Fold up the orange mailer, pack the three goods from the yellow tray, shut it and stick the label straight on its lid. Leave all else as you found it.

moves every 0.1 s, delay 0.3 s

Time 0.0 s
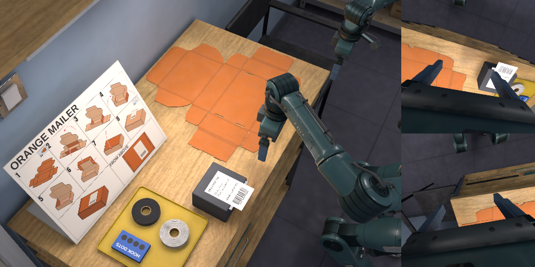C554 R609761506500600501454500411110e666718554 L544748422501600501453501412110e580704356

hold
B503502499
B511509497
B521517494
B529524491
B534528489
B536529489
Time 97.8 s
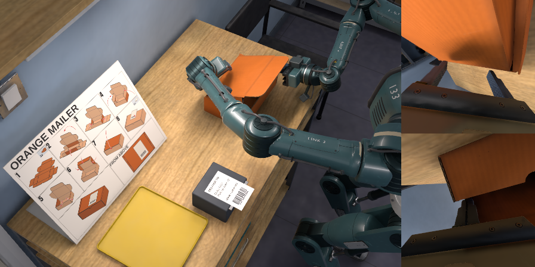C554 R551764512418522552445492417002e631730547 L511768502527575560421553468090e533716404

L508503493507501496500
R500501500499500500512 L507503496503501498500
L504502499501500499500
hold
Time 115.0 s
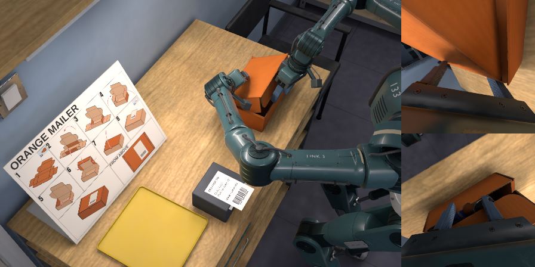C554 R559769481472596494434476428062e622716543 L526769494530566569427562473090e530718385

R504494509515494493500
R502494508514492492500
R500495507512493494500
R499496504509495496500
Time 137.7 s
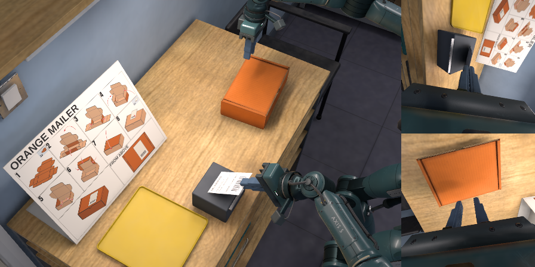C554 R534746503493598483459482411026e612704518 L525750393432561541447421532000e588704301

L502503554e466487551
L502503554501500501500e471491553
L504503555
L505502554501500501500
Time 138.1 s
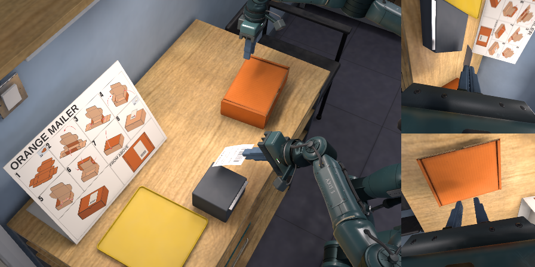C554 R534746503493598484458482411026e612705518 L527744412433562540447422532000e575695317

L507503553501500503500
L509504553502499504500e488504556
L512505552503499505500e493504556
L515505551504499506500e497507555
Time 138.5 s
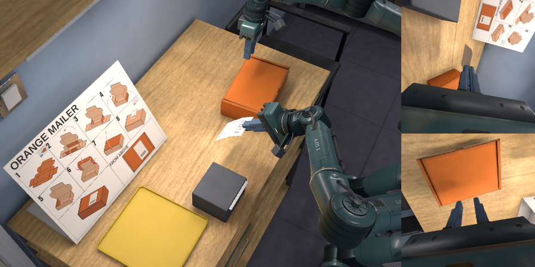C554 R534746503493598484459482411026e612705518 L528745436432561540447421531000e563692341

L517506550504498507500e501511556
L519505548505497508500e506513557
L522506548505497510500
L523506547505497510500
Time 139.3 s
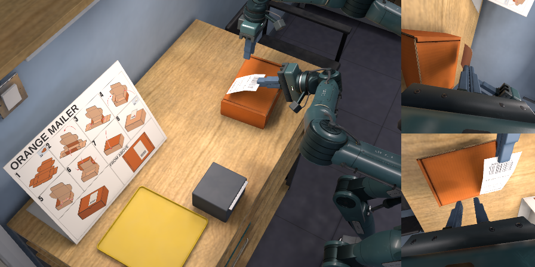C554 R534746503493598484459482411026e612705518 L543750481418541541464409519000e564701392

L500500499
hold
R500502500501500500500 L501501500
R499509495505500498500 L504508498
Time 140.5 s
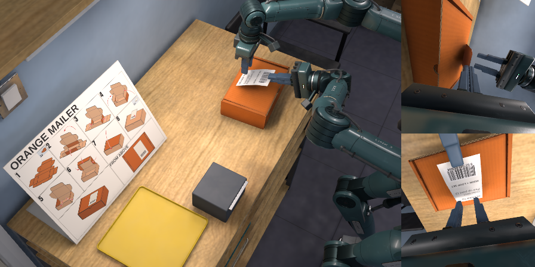C554 R532758498500600500458500409026e607708512 L552760492414531541472405513000e572711406

R500511500 L501504499
R500505500
R500504500 L500500500500500500514
L500497500
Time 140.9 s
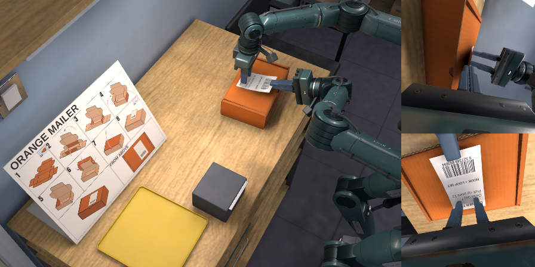C554 R533767498500600500458500409026e607713512 L554766491414531541472405514000e572715407

L501495500
L507496498e500494500
R500502500 L513497495e500494500
R502496499e500494502 L520497490e500497501
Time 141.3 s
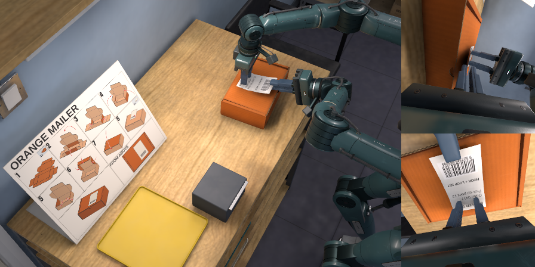C554 R533768498500600500458500409026e607714512 L554765491414531541472405513012e572715407

R505490498 L524496486500500499540e499496500
R515489493 L513491476497500494540
R524496489 L496488466494500488540
R519507491 L486488463493499485535
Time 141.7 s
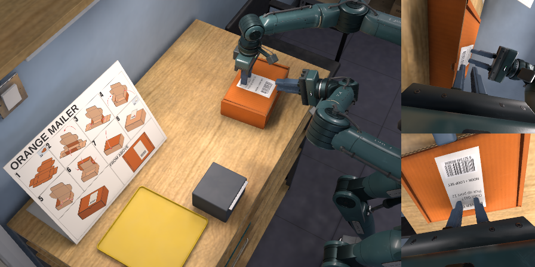C554 R533768498500600500458500409026e607713513 L560764488414531541472405514014e572713407

R509514495 L484488466493499484500
R503511498 L483488470492500484500
R501503500 L482489473492500485500e490483462
R503496500 L481490475493499485500e493486465
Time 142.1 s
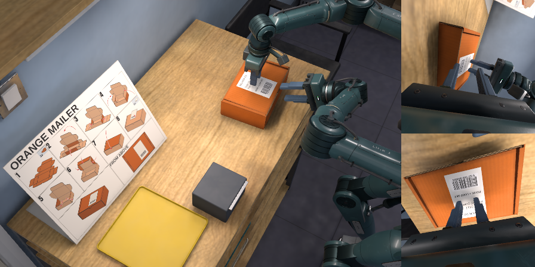C554 R541767494500600500458500409026e612712519 L561759475420546538458411520043e565707395

R506489498 L481490475493499485500e495489466
R515489493 L481489475493500485500
R524496488 L481489475493500484500
R519507492 L482489475493500484500
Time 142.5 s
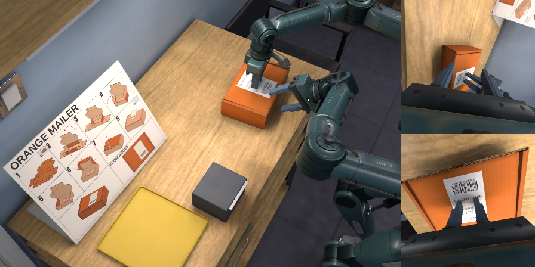C554 R542768494500600500458500409026e613713520 L553754463434568531439427529060e560700378

R509515496 L482489475492500485500
R503512498e500501501 L482489475492499485500
R501501500e500496501 L484490477493499486500
R501484502 L490494486496500491500
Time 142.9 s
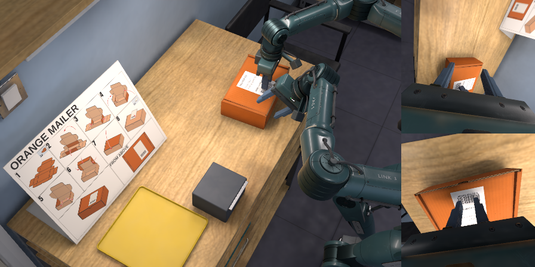C554 R549767491499600500458500409026e617712525 L545749452452584523424446536060e559697365

R503466507501500501534 L497498495
R511463517502500504500
R518472527503500506500
R521479533503500507500
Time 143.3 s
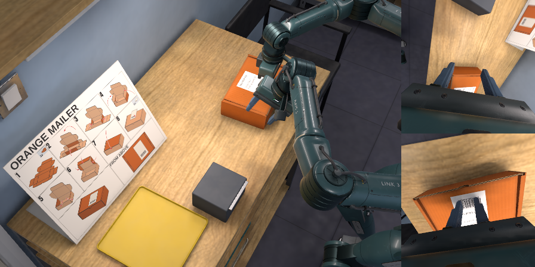C554 R550768490500600500458500409026e618711525 L539745443468594515415465539060e559696359

R523481534503500507500
R524482534503499507500e539492522
R523482535504500507500
R523482535504500507500
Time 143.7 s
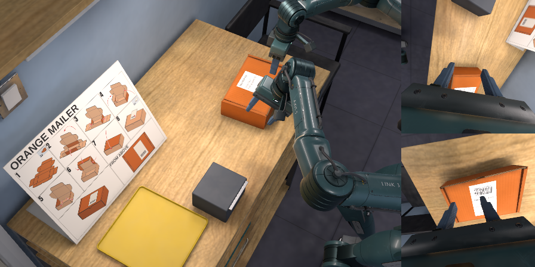C554 R556754499493600503458500409053e629706534 L538745443469594515415466540060e559696359

R521484532503500507500
R513490520502500504500
hold
hold
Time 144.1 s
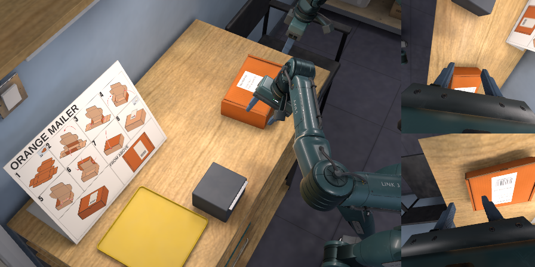C554 R566746515481598509458500409060e646704543 L538745443469594515415466540060e559696359

hold
hold
hold
hold
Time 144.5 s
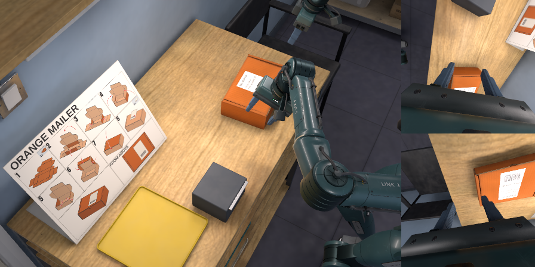C554 R571742522476596511458500409060e652704545 L538745443469594515415466540060e559696359

hold
hold
hold
hold
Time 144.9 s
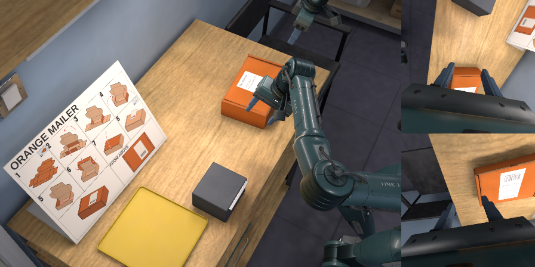C554 R571742522476597511458500409060e652704545 L538745443469594515415466540060e559696359

hold
hold
hold
hold
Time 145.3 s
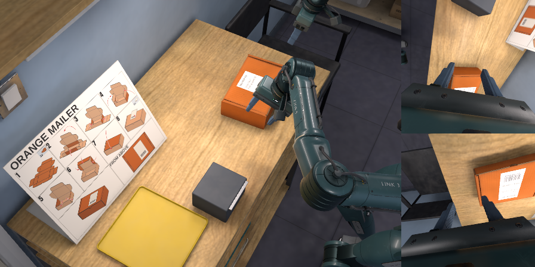C554 R571742522476597511458500409060e652704545 L538745443469594515415466540060e559696359

done
